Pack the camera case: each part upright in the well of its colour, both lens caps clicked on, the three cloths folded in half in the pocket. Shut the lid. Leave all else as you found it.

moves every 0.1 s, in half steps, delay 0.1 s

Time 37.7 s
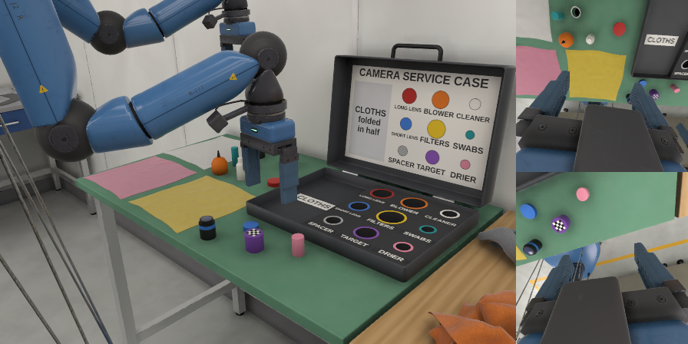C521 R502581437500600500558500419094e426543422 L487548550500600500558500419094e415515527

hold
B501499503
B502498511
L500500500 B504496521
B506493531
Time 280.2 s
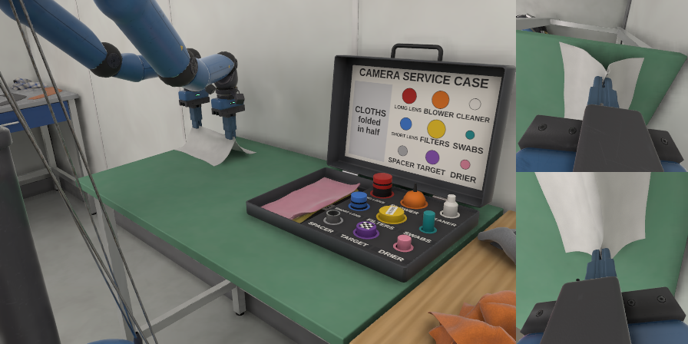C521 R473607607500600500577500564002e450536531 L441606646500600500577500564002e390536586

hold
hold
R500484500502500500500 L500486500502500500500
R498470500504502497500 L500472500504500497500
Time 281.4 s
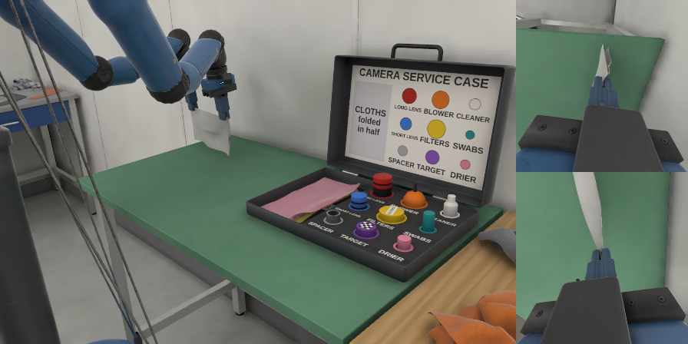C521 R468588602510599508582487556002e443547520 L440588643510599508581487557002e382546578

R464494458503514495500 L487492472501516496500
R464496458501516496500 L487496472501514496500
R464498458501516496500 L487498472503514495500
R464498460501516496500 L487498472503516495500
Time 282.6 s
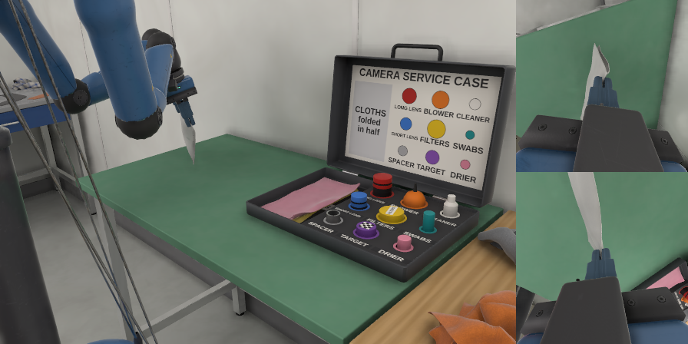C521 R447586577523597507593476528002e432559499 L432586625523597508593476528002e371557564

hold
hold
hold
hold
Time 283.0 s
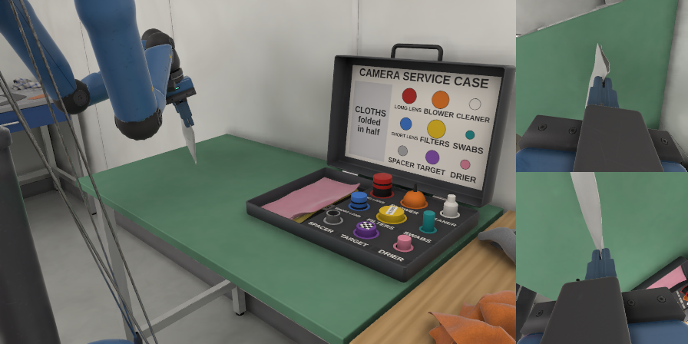C521 R447586577523597507593476528002e432559499 L432586625523597507593476528002e371557564

hold
R500498498 L498498500
hold
hold
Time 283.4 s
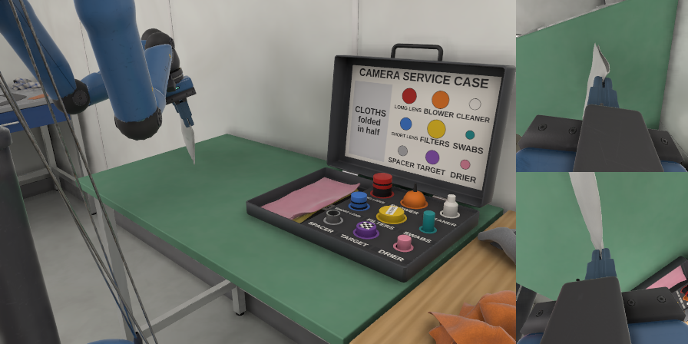C521 R447585577523597507593476528002e432559499 L432585625523597507593476528002e371557564

hold
B500498500
B498491500
B495479500
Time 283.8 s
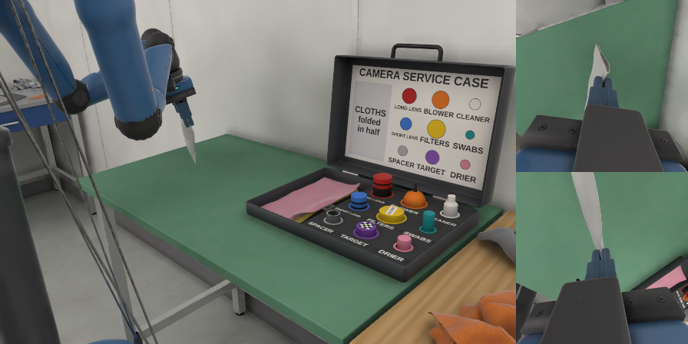C521 R447586577523597507593476528002e433559498 L432586625523597507593476528002e372557562

L503498495500500500500 B493467500
B492458500
B491454500
B490455500
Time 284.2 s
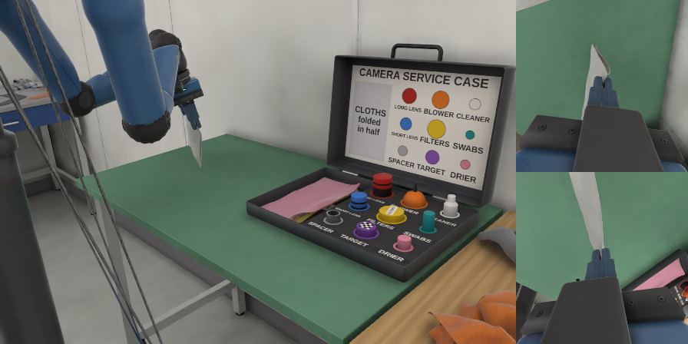C521 R457585565523597507593476528002e444559485 L442586613523597507593476528002e383557549

R498500502 B491460500
B493468500
B496480500
B499492499
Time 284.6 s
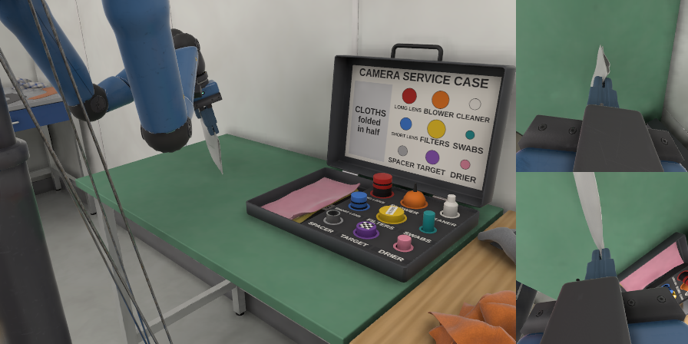C521 R468585551523597507593476528002e453559473 L453585599523597507593476528002e392557538

B500499491
B500500476
B500500461
B500500448
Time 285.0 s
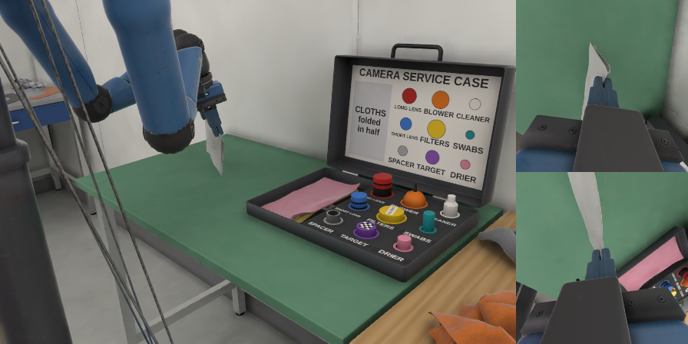C521 R472586548524597505594476523002e454559469 L460586597524597505594476523002e397557538

B500500438
B500499433
B500500434
B500500439
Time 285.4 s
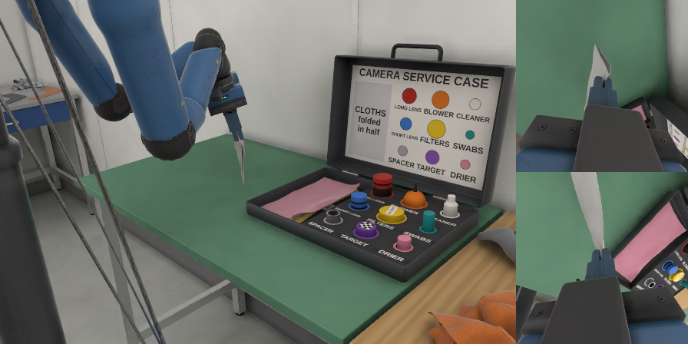C521 R488586531524597501597476505002e455559458 L486586581524597501597476505002e413557536

B500501447
R498498500 B500500460
B500500475
hold
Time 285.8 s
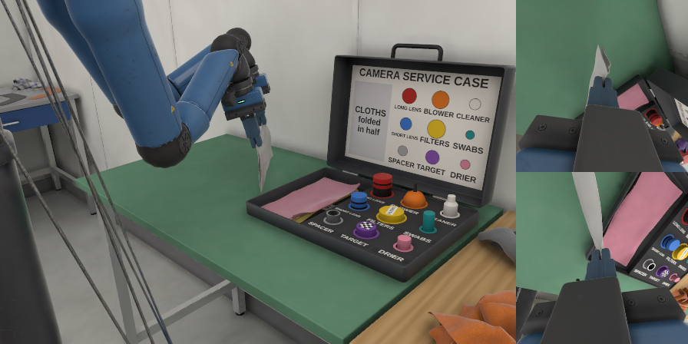C521 R497585518524597498597476491002e454559451 L502586568524597498597476491002e422557534

hold
hold
hold
hold
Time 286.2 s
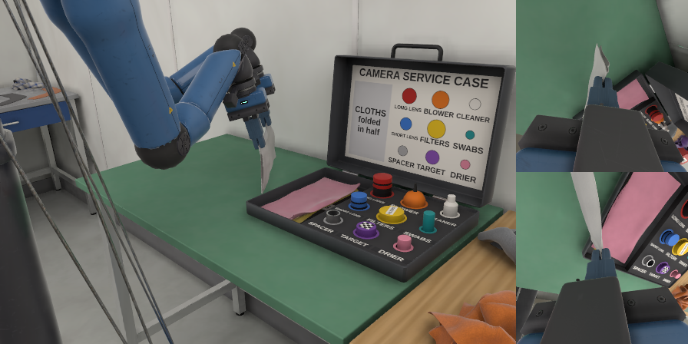C521 R497585517524597498597476490002e454559451 L502586567524597498597476490002e422557534

hold
hold
hold
hold
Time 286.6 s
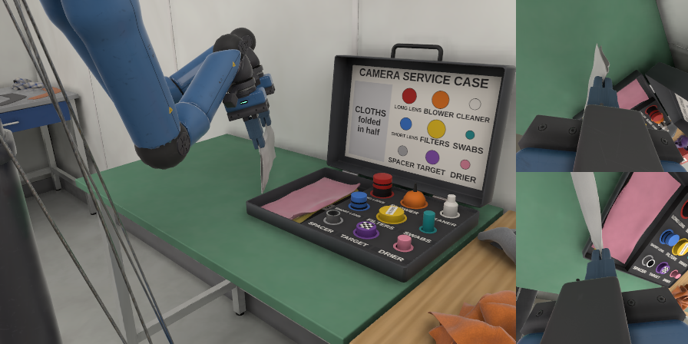C521 R497585517524597498597476490002e454559451 L503586567524597498597476490002e422557534

hold
hold
hold
hold
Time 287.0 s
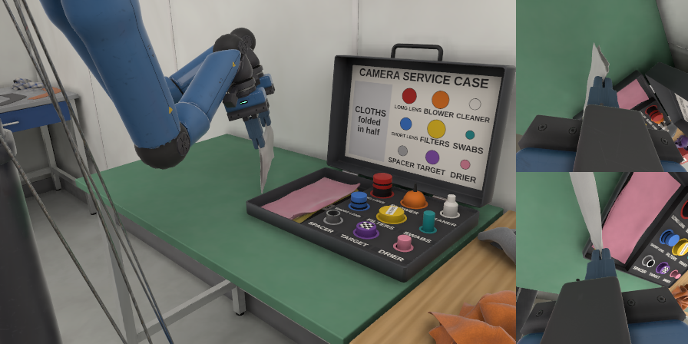C521 R497585517524597498597476490002e454559451 L502586567524597498597476490002e422557534

hold
hold
hold
L498500500
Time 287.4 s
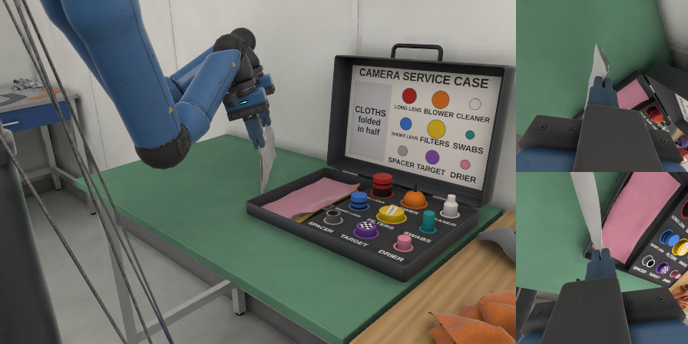C521 R497585517524597498597476490002e454559451 L502586567524597498597476490002e422557534

R498500502 L496500503 B500500498
R495500507500498500500 L493498505500498500500 B500500496
R494498509 L491498508 B500500494
R494498511500496500500 L488500512500496500500 B500500492
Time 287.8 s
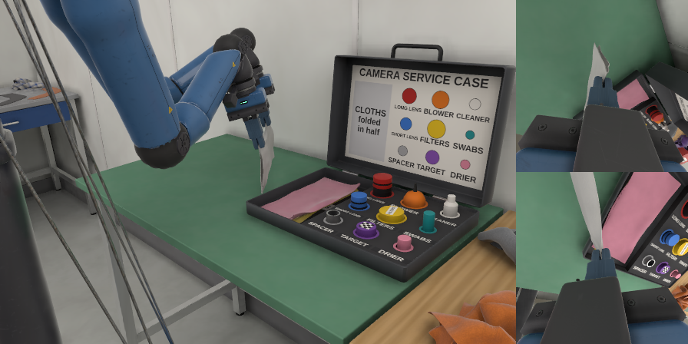C521 R497586518524597498597476490002e454559451 L502585567524597498597476490002e422557534

R492500514500496500500 L485500515500496500500 B500500490
R491500516500496500500 L481500518500496500500 B500500488
R489500518500494500500 L479500520500494500500 B500500486
R488498521500494500500 L478500522500494500500 B500500484
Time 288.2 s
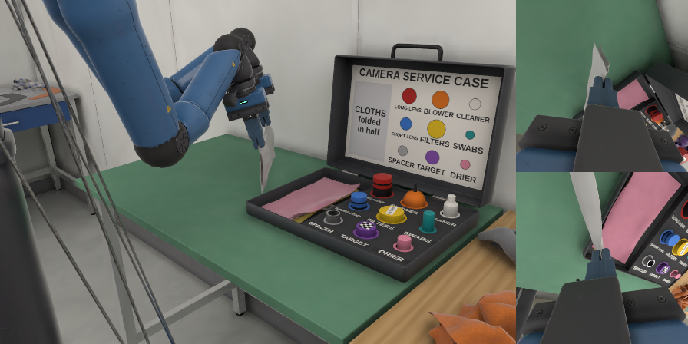C521 R497586518524597497597476490002e453558451 L502586567524597497597476490002e423558534

R486498523502494500500 L474500523500494500500 B500500482
R484500523502492500500 L472498526502492500500 B500500481
R482500526500492500500 L471498528502492502500 B500500480
R483498528500492500500 L469500528500492502500 B500500479
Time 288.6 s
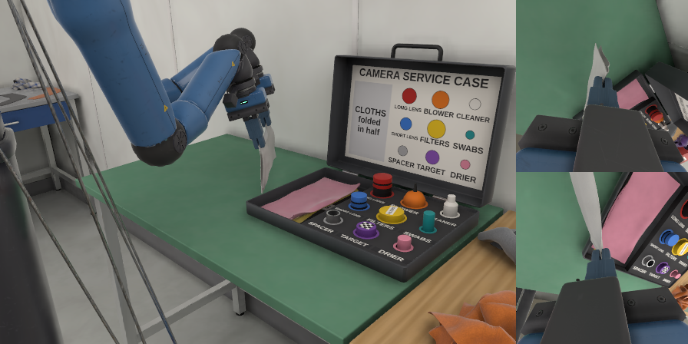C521 R497586517524597498597476490002e452557451 L503585567524597498596476490002e424559533

R483498530500492500500 L467500531500492500500 B500500479
R483500530500492500500 L467500531500492500500 B500500478
R481500530500490500500 L467500531500490500500 B500500477
R479500530500490502500 L465500533500490500500 B500500476
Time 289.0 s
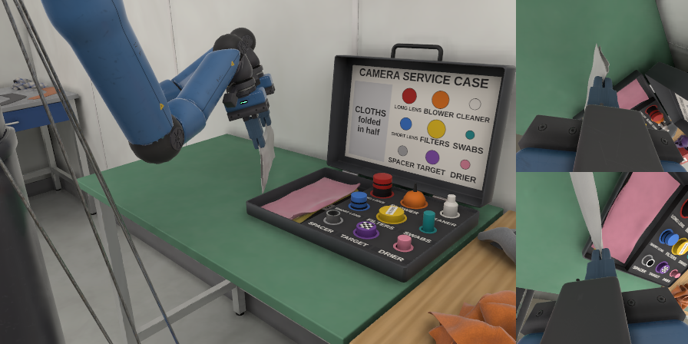C521 R498585517524597497596476490002e451556451 L503586567524597498597476490002e425560532

R481498530500492502500 L465498533500492500500 B500500477
R481500530500492500500 L465498531500492500500 B500500477
R482500532502490500500 L465500531500490502500 B500500477
R483498530502490500500 L467500531500490502500 B500500477
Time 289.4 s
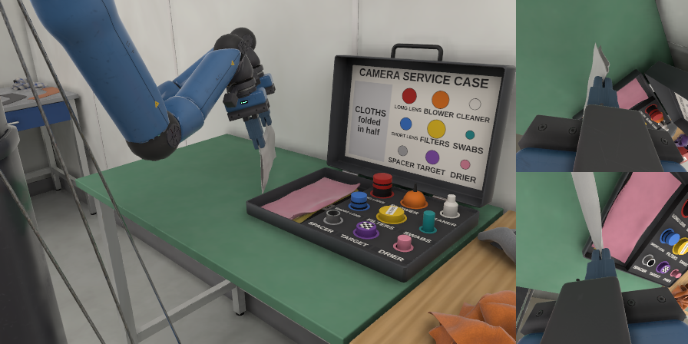C521 R498586517524597498597476490002e450554451 L503586567524597497597476490002e426561531

R483498528500492500500 L469500530500492500500 B500500478
R483500528500492500500 L469500530502492500500 B500500479
R485500527500492500500 L471500528502492500500 B500500480
R486498525500494500500 L472500526500494500500 B500500481
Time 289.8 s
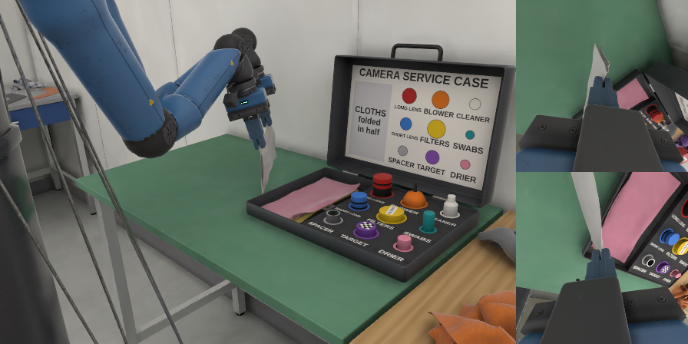C521 R498586517524597498597476490002e449553451 L503586567524597498597476490002e427561529

R486498523500494500500 L476498523500494500500 B500500483
R488500521500494500500 L477498521500494500500 B500500484
R489500518500494500500 L479500520500494500500 B500500486
R491500516 L483500517500496500500 B500500488
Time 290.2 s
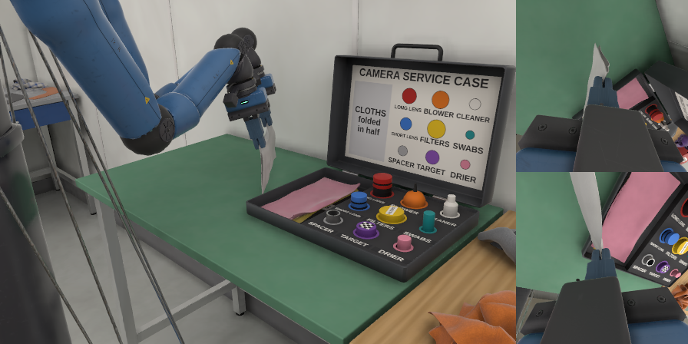C521 R498586517524597497597476489002e448552451 L503585566524597498596476489002e428562528

R492498514502496500500 L486500515500496500500 B500500490
R494498509 L488500510 B500500491
R493500507500498500500 L491498508500498500500 B500500494
L495498505 B500500496
